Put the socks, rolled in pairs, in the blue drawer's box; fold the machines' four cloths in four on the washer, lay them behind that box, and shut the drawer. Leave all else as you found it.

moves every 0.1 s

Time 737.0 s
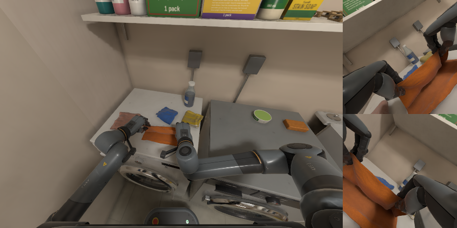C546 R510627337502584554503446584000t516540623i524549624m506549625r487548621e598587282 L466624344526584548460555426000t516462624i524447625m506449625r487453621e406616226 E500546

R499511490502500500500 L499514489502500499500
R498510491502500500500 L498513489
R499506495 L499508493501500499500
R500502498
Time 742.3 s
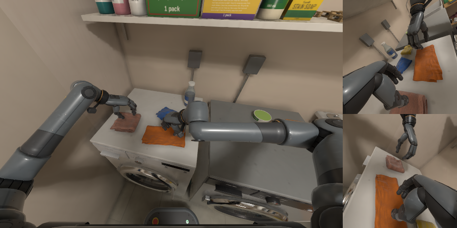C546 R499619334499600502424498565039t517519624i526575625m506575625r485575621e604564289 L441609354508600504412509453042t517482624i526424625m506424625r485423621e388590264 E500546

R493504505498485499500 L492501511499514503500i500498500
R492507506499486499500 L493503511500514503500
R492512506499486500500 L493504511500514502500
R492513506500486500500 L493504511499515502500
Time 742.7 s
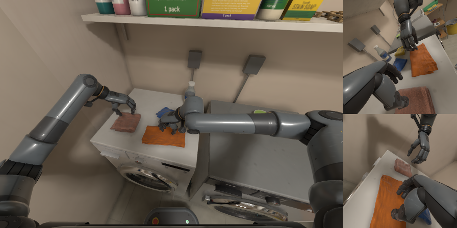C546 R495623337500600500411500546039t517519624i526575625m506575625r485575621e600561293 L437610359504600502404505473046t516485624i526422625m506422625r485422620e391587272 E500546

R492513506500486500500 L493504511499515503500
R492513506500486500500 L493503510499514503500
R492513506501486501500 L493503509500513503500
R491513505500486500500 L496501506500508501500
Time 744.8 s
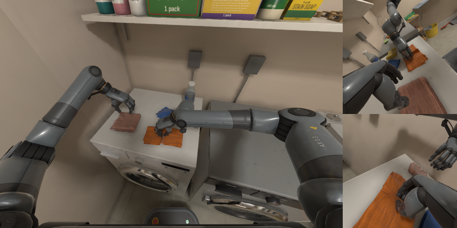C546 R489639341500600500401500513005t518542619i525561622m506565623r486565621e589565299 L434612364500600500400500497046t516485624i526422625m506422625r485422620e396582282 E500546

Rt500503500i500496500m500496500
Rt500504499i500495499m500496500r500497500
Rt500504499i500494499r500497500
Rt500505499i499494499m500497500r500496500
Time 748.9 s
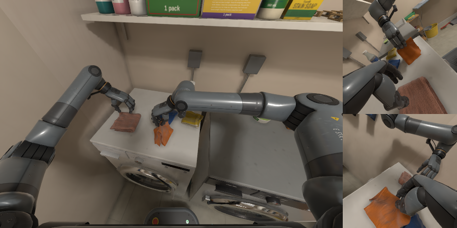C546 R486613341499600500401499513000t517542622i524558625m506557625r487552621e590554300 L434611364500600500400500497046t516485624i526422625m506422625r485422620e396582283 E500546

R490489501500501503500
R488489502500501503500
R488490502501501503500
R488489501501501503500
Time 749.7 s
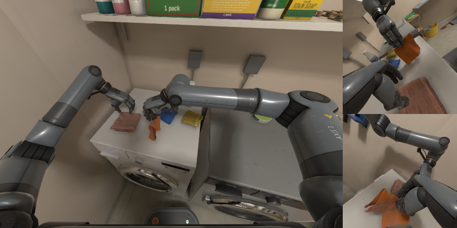C546 R476605343490600501402490516000t517542622i524558625m506557625r487552621e586553303 L434611364500600500400500497046t516485624i526422625m506422625r485422620e396582282 E500546

hold
hold
hold
hold
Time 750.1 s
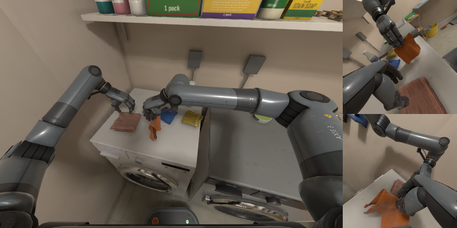C546 R476605343490600501402490516000t517542622i524558625m506557625r487552621e586553303 L434611364500600500400500497046t516485624i526422625m506422625r485422620e396582282 E500546

hold
hold
hold
hold
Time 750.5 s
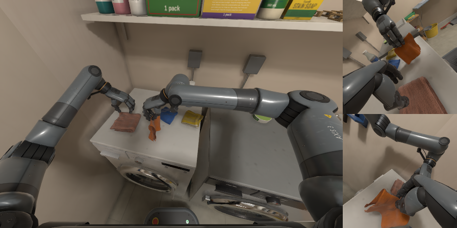C546 R476605343490600501402490516000t517542622i524558625m506557625r487552621e586553303 L434611364500600500400500497046t516485624i526422625m506422625r485422620e396582282 E500546

hold
hold
hold
hold
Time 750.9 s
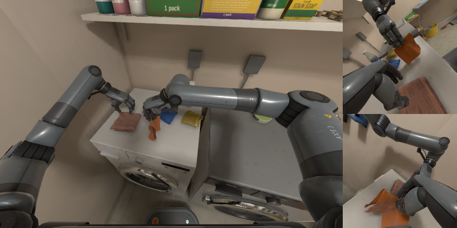C546 R476605343490600501402490516000t517542622i524558625m506557625r487552621e586553303 L434611364500600500400500497046t516485624i526422625m506422625r485422620e396582282 E500546

hold
hold
hold
hold
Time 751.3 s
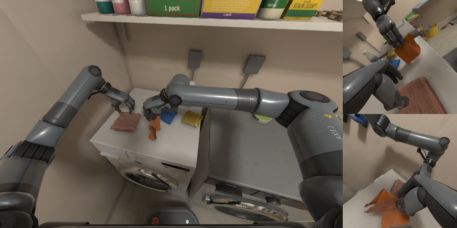C546 R476605343490600501402490516000t517542622i524558625m506557625r487552621e586553303 L434611364500600500400500497046t516485624i526422625m506422625r485422620e396582282 E500546

hold
R501503499501501503500
R503507498501503506500
R505510498501503506500
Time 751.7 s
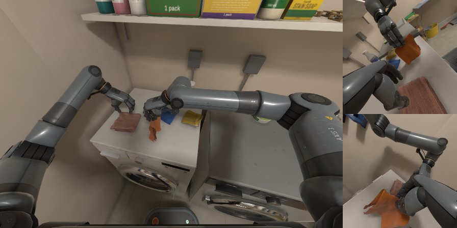C546 R477606343486599502403486518000t517542622i524558625m506557625r487551621e588555301 L434611364500600500400500497046t516485624i526422625m506422625r485422620e396582282 E500546

R506510498501502506500
R507511497501502506500
R510512497501502506500
R512512496501501506500
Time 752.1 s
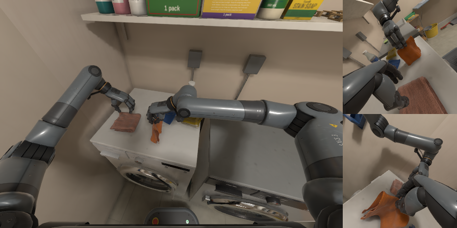C546 R479610342479598504405478520000t517542622i524558625m506557625r487551621e594560297 L434611364500600500400500497046t516485624i526422625m506422625r485422620e396582282 E500546

R513512497501501505500
R513512497501501504500e513505489
R513512497501501504500e513503489
R513511497501501505500e513504488
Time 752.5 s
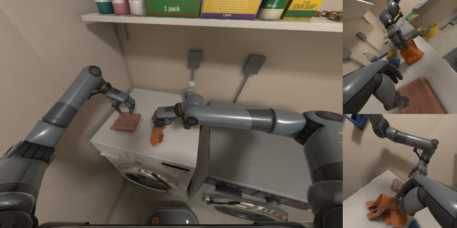C546 R485617340471595507407470521000t517542622i524557625m506557625r487551621e600563292 L434611364500600500400500497046t516485624i526422625m506422625r485422620e396582282 E500546

R513511496501501505500e512505488
R514510496501501504500
R515511496501501504500i499489496 L500500500
R515510496501501505500
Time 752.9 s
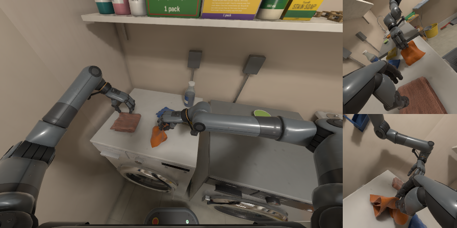C546 R491621339464593509410463522000t517542622i524557625m506557625r487551621e605565287 L434612364500600500400500497046t516485624i526422625m506422625r485422620e396582282 E500546

R516511496501501505500
R516511497501501504500t502514495
R515511496501500505500
R515510496501500505500
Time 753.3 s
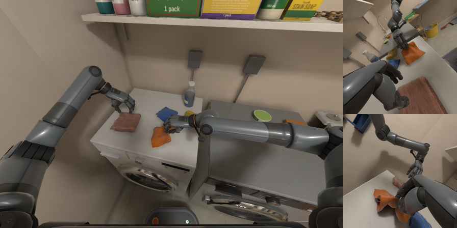C546 R498626337457590511413456522000t517543622i524557625m506557625r487551621e610566281 L434612364500600500400500497046t516485624i526422625m506422625r485422620e396582282 E500546

R516510496501500505500m500494497
R516509497501500504500
R516509496501500504500i499488495
R516508496501500504500
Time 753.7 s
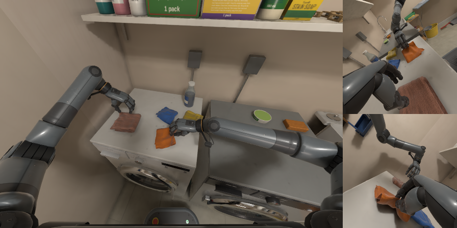C546 R504630335451586512416450522000t516543622i524557625m506557625r487551621e614573273 L434612364500600500400500497046t516485624i526422625m506422625r485422620e396582282 E500546

R515508496501500504500
R515508497501500504500i499488496e504515481
R514508497501500504500e503513483
R509505498501500503500e502508489
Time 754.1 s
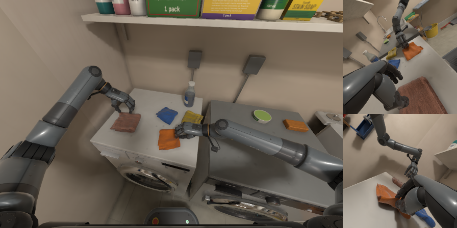C546 R511634333446583514420444521000t516542622i524557625m506557624r487551621e615580264 L434612364500600500400500497046t516485624i526422625m506422625r485422620e396582282 E500546

Rr500499500
Rt503515494
hold
hold
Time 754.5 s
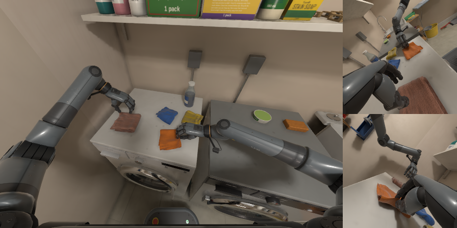C546 R512634333445582514420443521000t516542622i524557625m506557624r487551621e616580263 L434612364500600500400500497046t516485624i526422625m506422625r485422620e396582283 E500546

hold
Rt502512495i499490496m500495498r500501500
Rt501502498i500498498m500501499r499507500
Rt501490501i501506500m500507500r499511500
Rt501486502i501509500m500508500r499514500
Rt500485502i501509501m500508501r499509500
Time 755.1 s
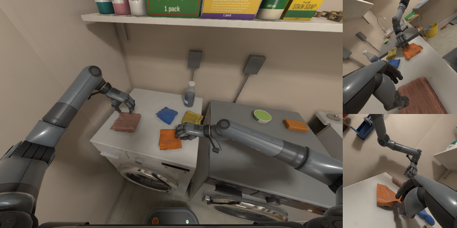C546 R512634333445582514420443521014t517533623i525563625m506563624r486563621e616580263 L434612364500600500400500497046t516485624i526422625m506422625r485422620e396582282 E500546

Rt500492501i500505500m500504500
Ri500501500m500501500
Rr500501500
R502498499
R506496498500500499500t500501500
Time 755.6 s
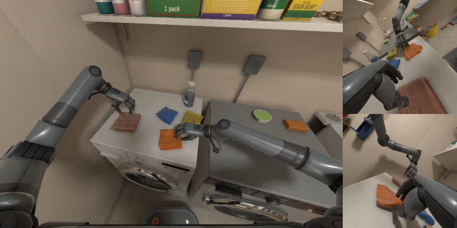C546 R512634333445582514420443521022t517527624i525565625m506565624r486566621e616580263 L434612364500600500400500497046t516485624i526422625m506422625r485422620e396582282 E500546

R508494497
R509493497500500499500
R511489499499500497500t500495500i500505500m500505500r500505500
R514482501498500494500
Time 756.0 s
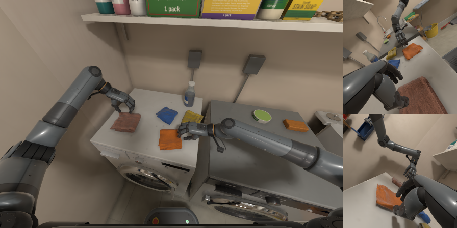C546 R516630332447584514419446521022t517528624i525566625m506566624r486567621e618576261 L434612364500600500400500497046t516485624i526422625m506422625r485422620e396582283 E500546

R515477503498501492500
R515476503498501492500
R513479509497501491500t500496500i500504500m500504500r500504500
R509485520497502490500t500491500i501509500m500509500r499509500
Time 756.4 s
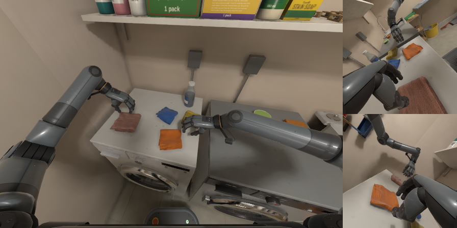C546 R523621335459590511413457524032t517523624i526571625m506571624r485571621e621562263 L434612364500600500400500497046t516485624i526422625m506422625r485422620e396582283 E500546

R506490528497502490500t500490500i501510500m500510500r499510500
R504492529497502491500
R504492529497502490500e489492523
R504491529497502490500
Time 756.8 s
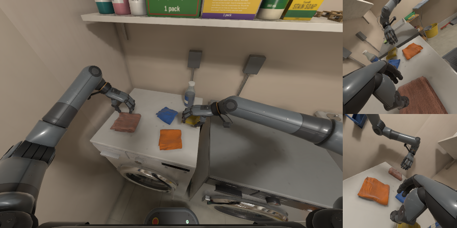C546 R526617347473596508408472529051t517513624i527580625m506581624r484581621e617559272 L434612364500600500400500497046t516485624i526422625m506422625r485422620e396582282 E500546

R504491529497502490500
R504492529497502490500
R504491529497502490500
R504491529498502490500
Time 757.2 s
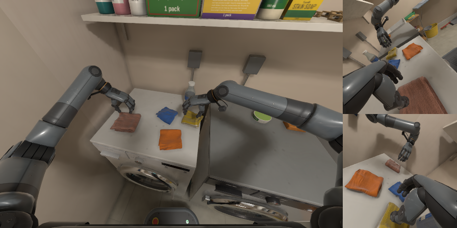C546 R528613360488599503406488533051t517513624i527581625m506581624r484581621e611557282 L434612364500600500400500497046t516485624i526422625m506422625r485422620e396582282 E500546

R503493522499502492500
R502496510
hold
R501500499500500500500
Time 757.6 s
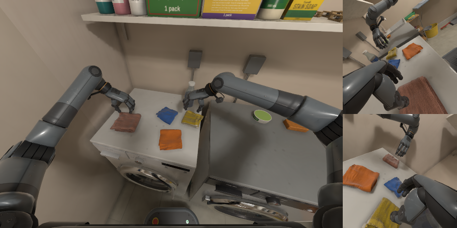C546 R530612366495600502406495534051t517513624i527581625m506581624r484581621e607556286 L434612364500600500400500497046t516485624i526422625m506422625r485422620e396582282 E500546

hold
hold
hold
L505507499500503501500t500496500i500503500m500503500r500502500
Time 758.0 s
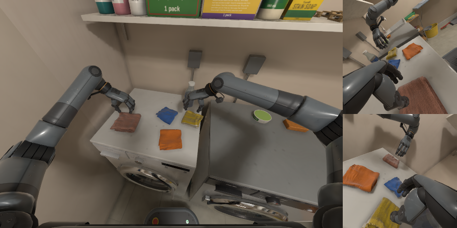C546 R530612366495600502406495534051t517513624i527581625m506581624r484581621e607556287 L434612364500600500400500497046t516485624i526422625m506422625r485422620e396582282 E500546

L511514497501505503500i500502500m500502500r500504500
L514517497501506504500t501488498i500506499m500504499
L514517497500506504500t500499500i500501500m500501500
L513517497500506504500t501493499i500504500m500503499
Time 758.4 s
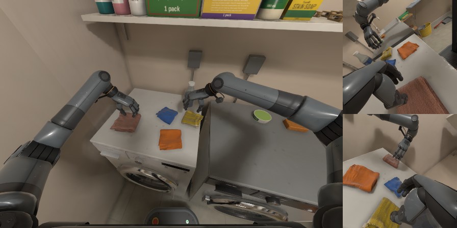C546 R530612366495600502406495534051t517513624i527581625m506581624r484581621e607556287 L438618363495600500400495505035t517478623i526426624m506425624r485425621e398584284 E500546

L513517497500506504500t500504501i500499501m500501500
L513517497501506504500
L512516497501505504500m500499500
L508514497500503502500
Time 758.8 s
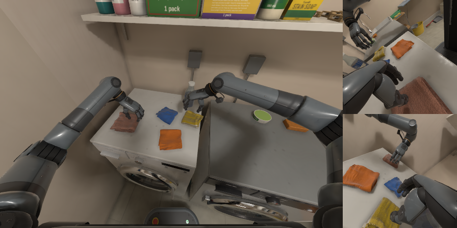C546 R530612366495600502406495534051t517513624i527581625m506581624r484581621e607556287 L443625362489599502402489514037t517480624i526426625m506426624r485426621e401587285 E500546

L503511499
L500510500
L500510500
L500511499
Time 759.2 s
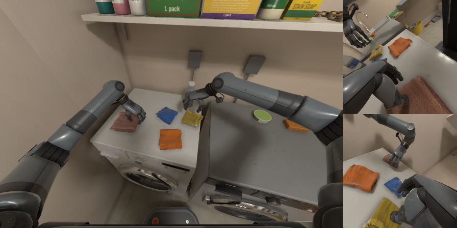C546 R530612366495600502406495534051t517513624i527581625m506581624r484581621e607556287 L445630362488599502402488515038t517480624i526426625m506426624r485426621e402588284 E500546

L500511499
L500510500
L500509500
L500506500
